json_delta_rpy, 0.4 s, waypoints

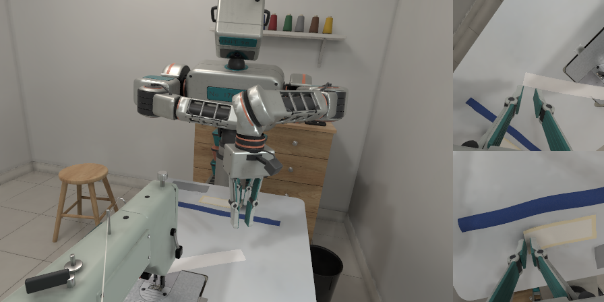R 504 121 788, 0 0 -100, -4 -100 0, 9. L 749 149 866, 0 0 -100, 49 -87 0, 23. Camera 1326 204 1226, -93 -17 -32, -20 98 7

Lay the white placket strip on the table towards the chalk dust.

{"right": {"position": {"x": 0.1, "y": -0.1, "z": 2.0}, "rotation": {"roll": -0.1, "pitch": 0.0, "yaw": 0.4}, "grip": 0.28}, "left": {"position": {"x": 0.1, "y": -0.2, "z": -0.4}, "rotation": {"roll": 0.0, "pitch": 0.0, "yaw": -0.7}}}
